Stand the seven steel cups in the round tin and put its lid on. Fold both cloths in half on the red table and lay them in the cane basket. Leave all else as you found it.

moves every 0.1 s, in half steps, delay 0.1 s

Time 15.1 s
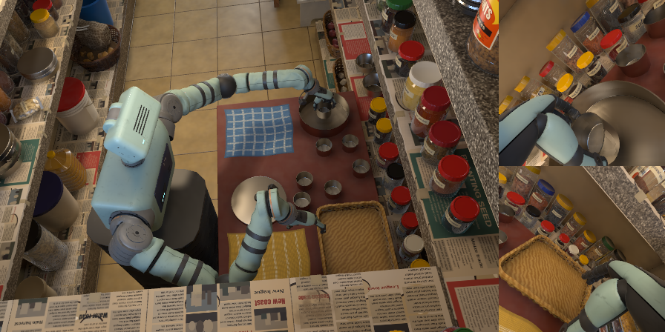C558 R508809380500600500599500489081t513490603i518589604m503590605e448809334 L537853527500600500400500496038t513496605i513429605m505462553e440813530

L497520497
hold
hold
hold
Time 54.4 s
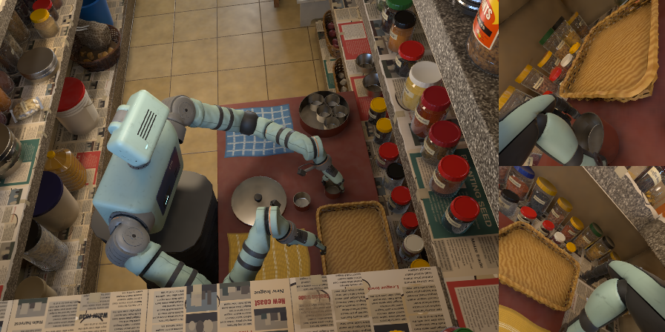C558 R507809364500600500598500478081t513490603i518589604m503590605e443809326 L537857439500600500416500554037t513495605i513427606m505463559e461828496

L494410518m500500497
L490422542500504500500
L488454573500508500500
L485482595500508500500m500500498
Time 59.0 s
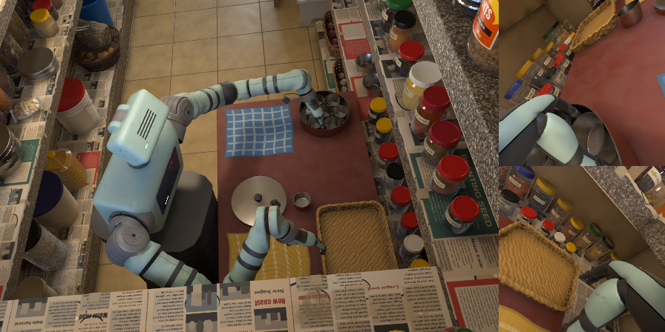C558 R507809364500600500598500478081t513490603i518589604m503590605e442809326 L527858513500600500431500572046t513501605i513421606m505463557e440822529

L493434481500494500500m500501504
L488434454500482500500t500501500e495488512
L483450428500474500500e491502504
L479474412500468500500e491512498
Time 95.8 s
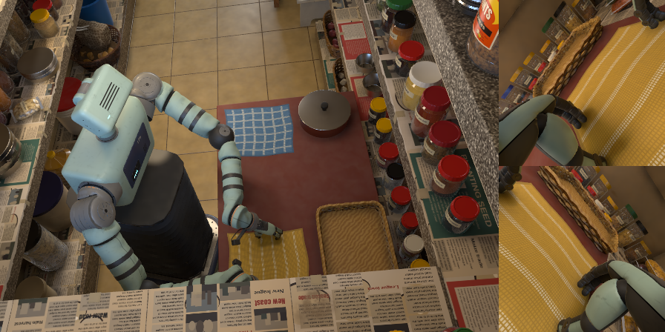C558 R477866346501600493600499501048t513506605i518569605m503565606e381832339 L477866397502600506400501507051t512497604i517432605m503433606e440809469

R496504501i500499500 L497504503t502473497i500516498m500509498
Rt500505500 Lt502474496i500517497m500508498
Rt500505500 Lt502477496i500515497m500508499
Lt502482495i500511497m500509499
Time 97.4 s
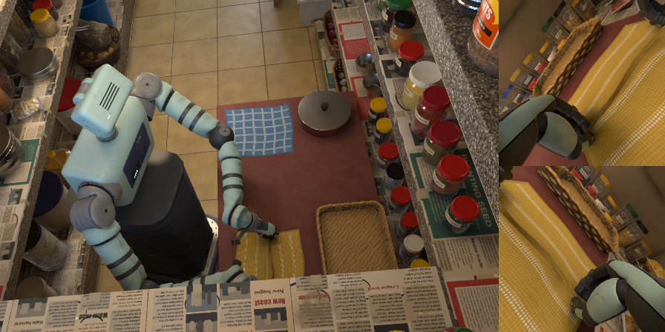C558 R477867346501600493600499501003t515536599i518552603m503552603e381832339 L477866397502600506400501507000t515467601i518454604m504455604e440809469

R499496502t498490506m500499503 Li498512495
Rt498493504m500499502 Lt500485494i498513494
R499498502t499500502m500497501 Lt500484494m500507497
Rt500503501m500495500 L499500502
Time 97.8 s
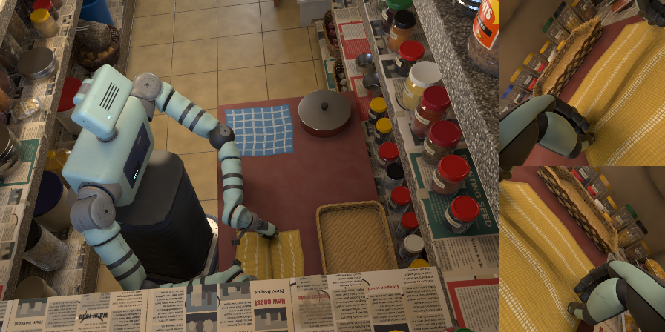C558 R477866346501600493600499501013t513530604i518558605m503551605e381832339 L477866397502600506400501507000t515467602i518454604m504455604e440809469

Rm500494500 Li498514495
Rt500505500m500494500 Lt500484493i497514494
Rt500506500m500494500 Lt500483493m501507497
Rm500494499 Li497515494m501507497
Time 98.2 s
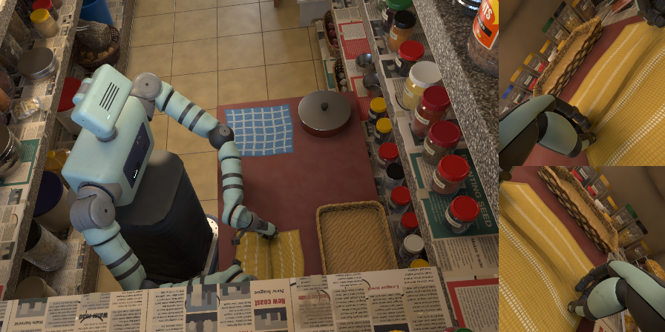C558 R476866346501600493600499501009t513531605i518560605m503546606e381832339 L477866397502600506400501507000t515467603i519454605m503456605e440809469

Rt500502499m500493499
Rt500507498i500499500m500497499 Li499516493
Rt501516494i500493499m501494497 Lt500482492m500508496
Rt502524490i500488497m501492495
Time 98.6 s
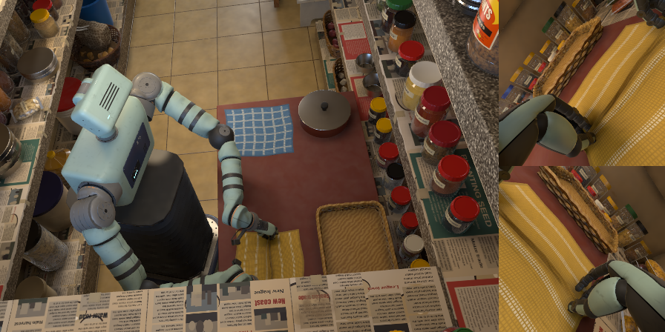C558 R477866346501600493600499501007t512532605i518560605m503543606e381832339 L477866397502600506400501507000t516467603i520455605m504457605e440809469

Rt503527488i499487497m501491495
R498502500t503523489
hold
Ri500492497m501490495
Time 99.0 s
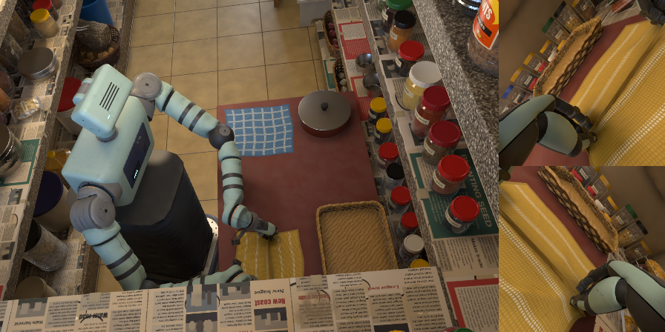C558 R477866346501600493600499501000t515540604i517554604m503544606e381832339 L477866397502600506400501507000t517467603i522456605m504458604e440809469

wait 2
R498502500
hold
Rt500518491 L499500502i494514494
R502486500501500496500t499517492i500493498m502491496 L500484502499500494500t498483493i495513494m500504498
R508462500503498487500t499515492i500494498 L505462503497500486500t498484494i494512495
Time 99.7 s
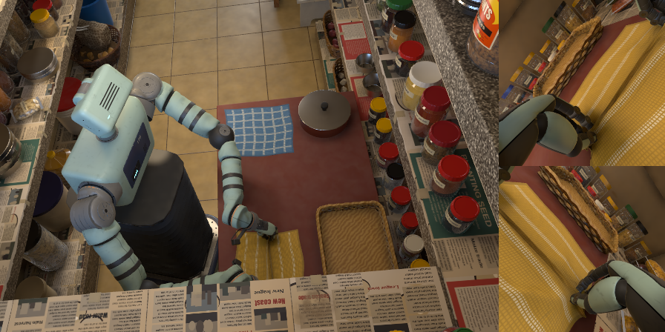C558 R477866346501600493600499501000t516541603i517554604m502544606e381832339 L477866397502600506400502507000t517467603i523456605m504461603e440809469

R515446500505498480500t499514493m501492496 L511448503495500481500i493510495
R519444501506500476500t498513494i500495499 L518444506494502477500t499486495i494511495
R523448500505500472500 L522450505493502473500i496513495
R525454502503500472500m501494497 L526456506493502473500
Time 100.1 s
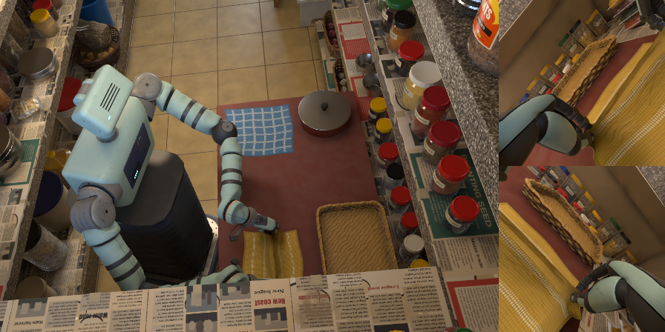C558 R481856346517599497599483502000t517543603i518555604m503541605e380831338 L481855397518598502402517508000t515466603i520454606m503460603e443807472

R525462500504500476500 L524464504494502477500
R521470501505500480500t498512495 L520472505495500481500i500515494e507486504
R511480501503502487500m501494497 L511482503497500488500
R502490500500502494500 Lm501503499
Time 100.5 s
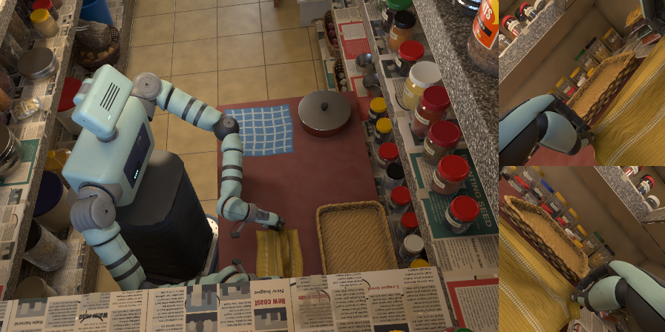C558 R487849346533595501595467501000t517543603i518555605m503541605e379832338 L486848397533594498406533507000t515466603i515454606m503461603e445804474

hold
Rt497511495 L497498505
L497498505500500500500
hold
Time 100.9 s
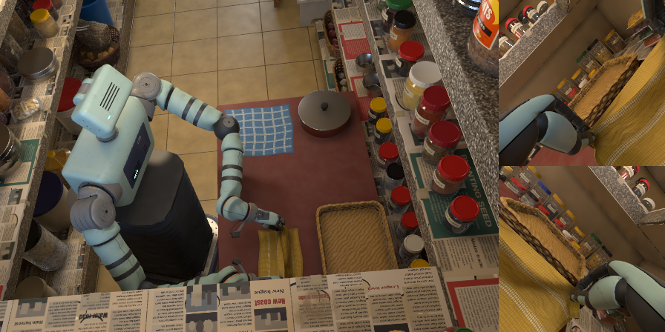C558 R487848346534594500594466501000t518544603i518556605m504542605e379832338 L486848397534594497406534507000t516466604i514454606m504462604e445804474

hold
R519478501 L518478506
R540456502500500498500 L541458506500500498500
R554442503 L555444506
R561436503500500498500 L561436505501500498500
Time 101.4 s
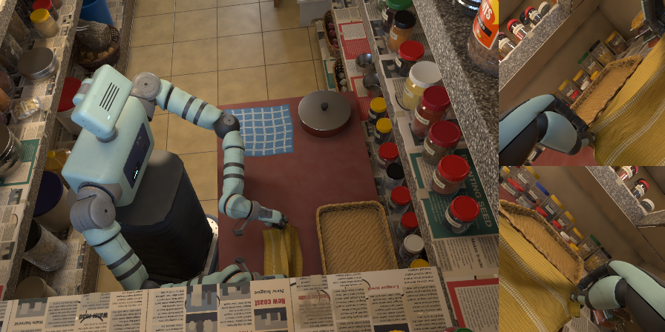C558 R491844346535594501594465501000t518544603i518556605m504542605e384830339 L491843397535594497407535507000t516466604i514454606m504462604e446801475

R563430502499500496500 L564432506501500496500e510452491
R558438502 L559440505e508456490
R540484502499500496500 L541486506e499484490
R515534502 L514534507500500498500e494516491
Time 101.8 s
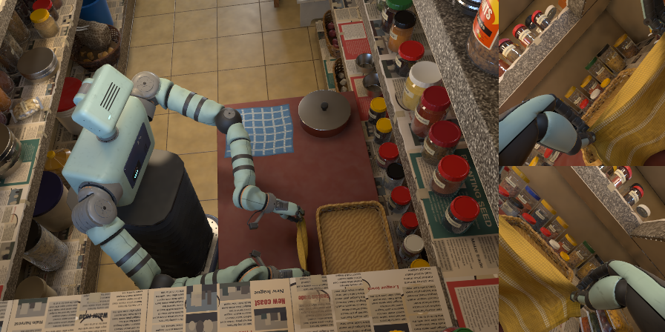C558 R505831346536593501593464501000t518544603i518556605m504542605e397821341 L504831397537593497407537508000t516466604i514454606m504462604e448792473

R479554499 L481556505e491532498
R452556498500502500500 L453558504500500500500e492538502
R435550498499502502500 L435552502500500502500e491540504
R428546500 L427548504501500504500e489540505
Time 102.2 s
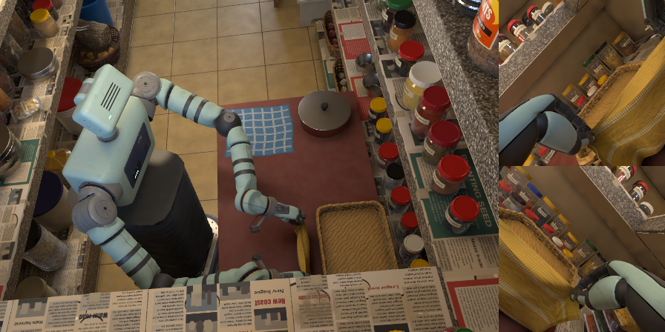C558 R503841346537593501593463501000t518544603i518556605m504542605e393826342 L502841397537593497408537508000t516466604i514454606m504462604e447797473

R425544499501500504500 L425544505e486540503
R425544499501500504500 L426544502501498504500e484540500
R427544498499500504500 L426546502501498504500e483540498
R427542498499500504500 L426544502501500504500
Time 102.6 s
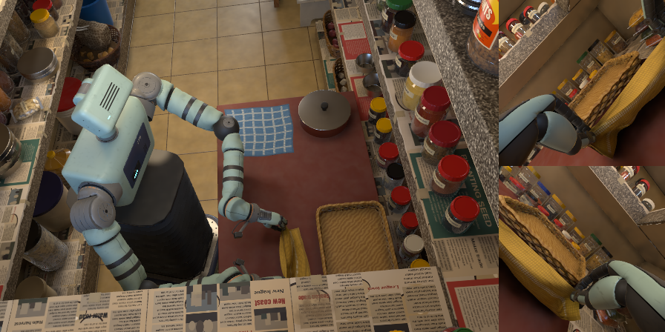C558 R487851346536593501593464501000t518544603i518556605m504542605e378833339 L487851397536593497407536507000t516466604i514454606m504462604e444805474

R427538498499500504500 L429540504501500506500
R432534499500500506500 L431534503
R442528498 L439528503501500506500m500502499
R452522498499500504500 L453522504e484520496
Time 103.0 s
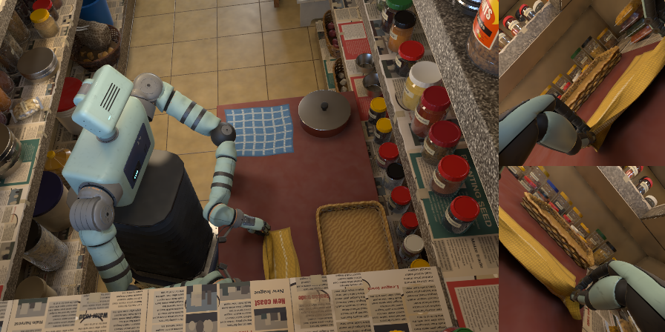C558 R472860346533594500594467501000t518544603i518556605m504542605e363838338 L472860397533594497406533508000t516466604i514454606m504462603e440814474

R473512499 L472512505501498504500e491508496
R489502499 L489504505
hold
hold
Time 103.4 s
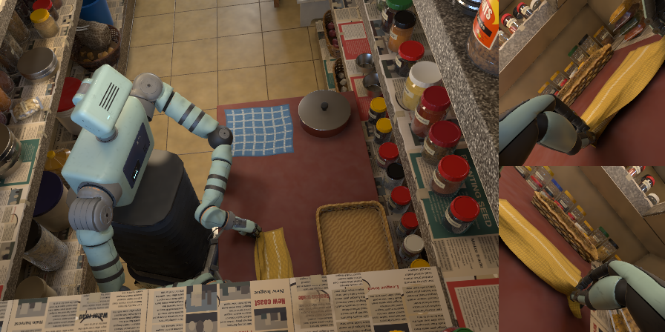C558 R466863346531595500595469501000t518544603i518556605m504542605e357838338 L465863397531595498405531507000t516466604i514454606m504462603e438817474

Lt496504500i502500500m500496500
Lt495509501i501496501
Li502496501m500496500
Lt495510501i501496501m500496500
